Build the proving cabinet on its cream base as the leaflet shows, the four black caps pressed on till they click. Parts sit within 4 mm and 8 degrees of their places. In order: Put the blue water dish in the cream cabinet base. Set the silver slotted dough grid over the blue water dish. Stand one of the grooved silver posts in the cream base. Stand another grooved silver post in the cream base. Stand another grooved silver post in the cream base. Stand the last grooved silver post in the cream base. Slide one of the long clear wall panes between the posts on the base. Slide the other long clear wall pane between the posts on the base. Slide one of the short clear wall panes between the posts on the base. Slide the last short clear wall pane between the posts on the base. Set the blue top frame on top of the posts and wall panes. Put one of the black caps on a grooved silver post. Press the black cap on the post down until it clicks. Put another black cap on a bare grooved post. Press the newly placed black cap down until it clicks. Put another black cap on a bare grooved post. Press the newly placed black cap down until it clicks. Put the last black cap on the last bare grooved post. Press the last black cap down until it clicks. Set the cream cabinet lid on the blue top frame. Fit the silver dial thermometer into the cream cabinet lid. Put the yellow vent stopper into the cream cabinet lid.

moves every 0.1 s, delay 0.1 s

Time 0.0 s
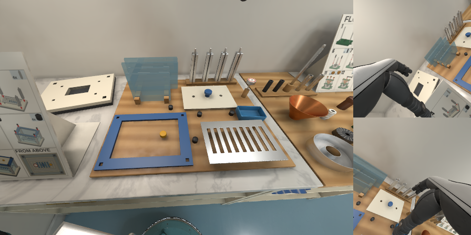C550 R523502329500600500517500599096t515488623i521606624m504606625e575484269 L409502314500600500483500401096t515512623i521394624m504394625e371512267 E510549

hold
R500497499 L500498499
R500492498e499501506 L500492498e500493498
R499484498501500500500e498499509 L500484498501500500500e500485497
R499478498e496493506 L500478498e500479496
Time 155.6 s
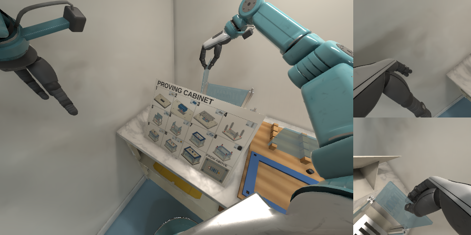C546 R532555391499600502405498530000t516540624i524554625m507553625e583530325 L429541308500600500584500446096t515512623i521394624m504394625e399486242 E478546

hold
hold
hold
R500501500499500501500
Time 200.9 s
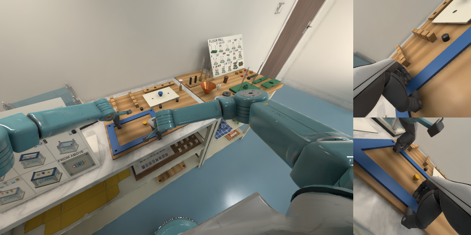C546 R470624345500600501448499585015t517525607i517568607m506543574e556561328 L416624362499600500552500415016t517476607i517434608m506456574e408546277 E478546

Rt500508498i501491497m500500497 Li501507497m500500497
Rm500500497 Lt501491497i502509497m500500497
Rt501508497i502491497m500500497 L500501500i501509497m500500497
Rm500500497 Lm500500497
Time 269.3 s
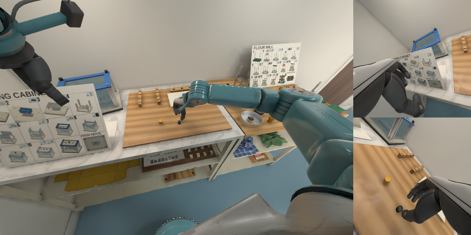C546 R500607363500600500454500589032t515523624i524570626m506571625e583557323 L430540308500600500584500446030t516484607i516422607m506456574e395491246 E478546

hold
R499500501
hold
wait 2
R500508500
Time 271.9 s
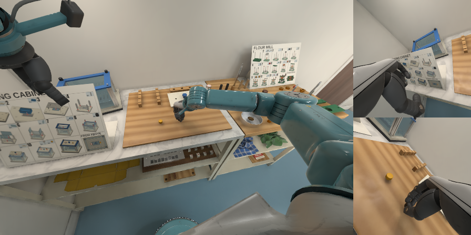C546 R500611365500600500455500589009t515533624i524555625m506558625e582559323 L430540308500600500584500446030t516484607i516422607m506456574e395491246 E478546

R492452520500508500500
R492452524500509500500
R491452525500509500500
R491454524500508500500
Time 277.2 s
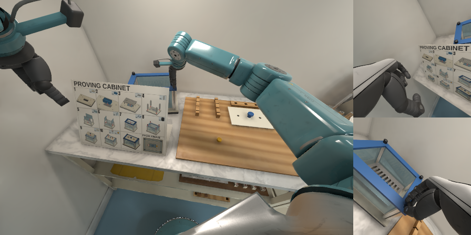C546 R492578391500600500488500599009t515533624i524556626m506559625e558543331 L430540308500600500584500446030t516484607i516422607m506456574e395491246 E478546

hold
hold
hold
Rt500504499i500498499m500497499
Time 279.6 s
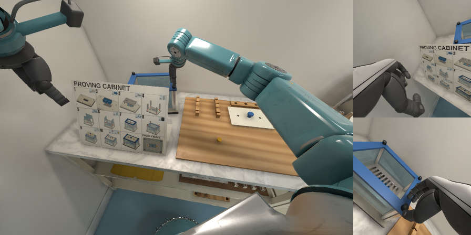C546 R492575392500600500488500599030t515524624i524569626m506570626e558542331 L430540308500600500584500446030t516484607i516422607m506456574e395491246 E478546

R501500513
R501503510
R500504505
R500506501
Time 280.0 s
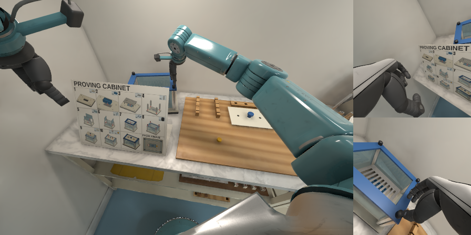C546 R493575397500600500488500599030t515524624i524569626m506570626e554541331 L430540308500600500584500446030t516484607i516422607m506456574e395491246 E478546

R500507499
R500509499
R500512499t501500500
R501513500
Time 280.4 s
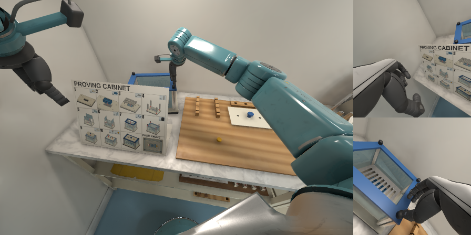C546 R492576398499600500488500599029t515525624i524569626m506570626e554542332 L430540308500600500584500446030t516484607i516422607m506456574e395491246 E478546

R501513500
Rt501497501
hold
Rt500496502
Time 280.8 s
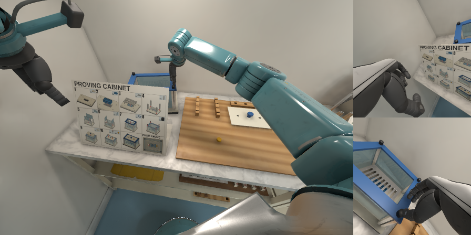C546 R492576397499600500488500599027t515527623i524569626m506570626e555542332 L430540308500600500584500446030t516484607i516422607m506456574e395492247 E478546

R501511502t500495502
R501507502
R501503502t500495502e501497500
R501499501t500495501
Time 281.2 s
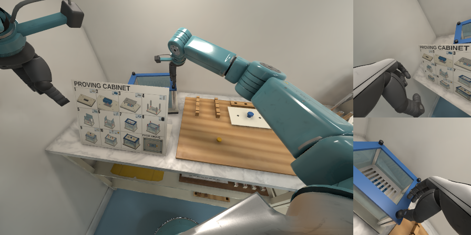C546 R492576398499600499488501599030t515525624i524569626m506570626e554542332 L430540308500600500584500446030t516484607i516422607m506456574e395491246 E478546

R501492501t500493501i500504500m500503500
R501480500t500488500i500508500m500508500
R506475498501499500500t500494499
R519485495500498500500t500499499
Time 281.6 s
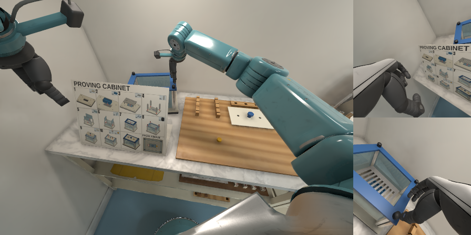C546 R493571397500600500488500599044t515515625i524575626m506575626e554539331 L430540308500600500584500446030t516484607i516422607m506456574e395491246 E478546

R528498494500497500500
R528507494500497500500
R520509495500497500500
R510506497
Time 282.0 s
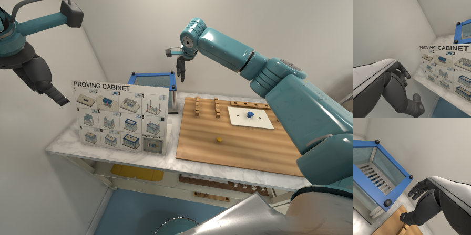C546 R503570395500600500484500599046t515516625i524577626m506578626e565540331 L430540308500600500584500446030t516484607i516422607m506456574e395491246 E478546

hold
hold
hold
B499497493
B496491479
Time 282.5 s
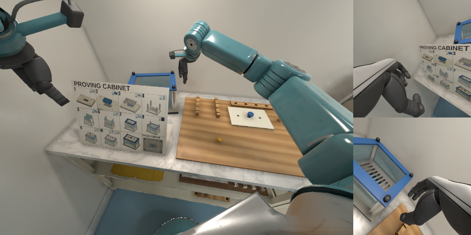C546 R505571395500600500483500599046t515516625i524577626m506578626e568541330 L430540308500600500584500446030t516484607i516422607m506456574e395491246 E478546

B494484462
R503500501 B492479449
B490475439
B489473435
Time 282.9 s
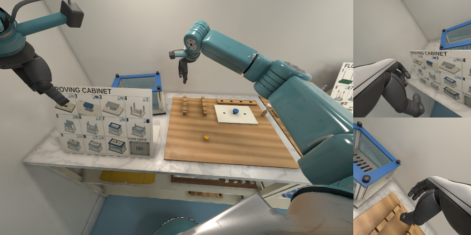C546 R505571395500600500483500599046t515516625i524577626m506578626e568541330 L430540308500600500584500446030t516484607i516422607m506456574e395491246 E478546

B489473436
B490476442
B492481452
B495486466
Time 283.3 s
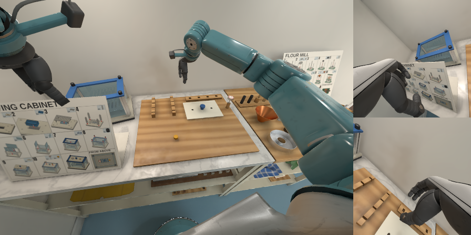C546 R505571395500600500483500599046t515516625i524577626m506578626e567541330 L429540308500600500584500446030t516484607i516422607m506456574e395491246 E478546

B497493482
hold
hold
hold
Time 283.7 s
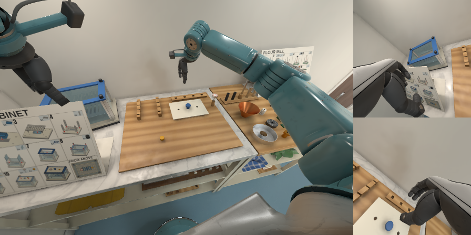C546 R504571395499600500483500599046t515516625i524577626m506578626e567541330 L429540308500600500584500446030t516484607i516422607m506456574e395491246 E478546

hold
hold
hold
hold
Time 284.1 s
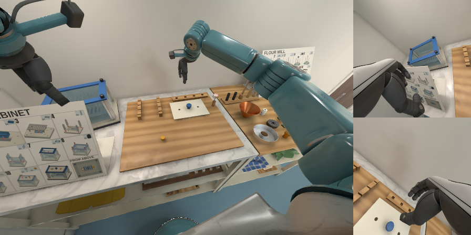C546 R505571395500600500483500599046t515516625i524577626m506578626e567541330 L429540308500600500584500446030t516484607i516422607m506456574e395491246 E478546

hold
R501502500
R503511499
R506523499500499500500
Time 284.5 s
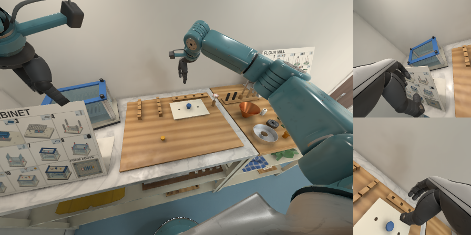C546 R505571395500600500483500599046t515516625i524577626m506578626e568541330 L430540308500600500584500446030t516484607i516422607m506456574e395491246 E478546

R511536498500498500500
R514545497500498500500
R514548497500498500500
R513547497500498500500
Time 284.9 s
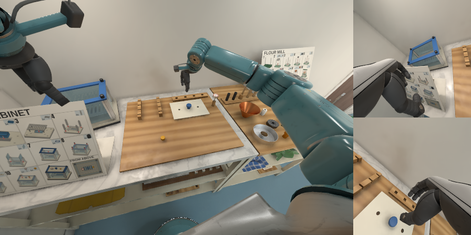C546 R509585394500600500481500598046t515516625i524577626m506578626e573548328 L430540308500600500584500446030t516484607i516422607m506456574e395491246 E478546

R512541498e512514493
R510534498500499500500
R507524498
R505517499500499500500
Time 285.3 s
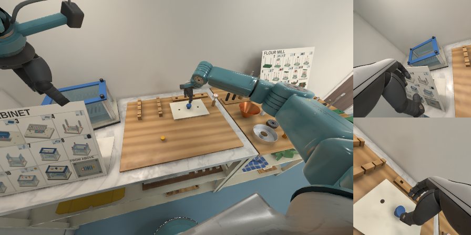C546 R514603393500600500479500598046t515516625i524577626m506578626e578555326 L429540308500600500584500446030t516484607i516422607m506456574e395492246 E478546

R503509500
hold
hold
hold
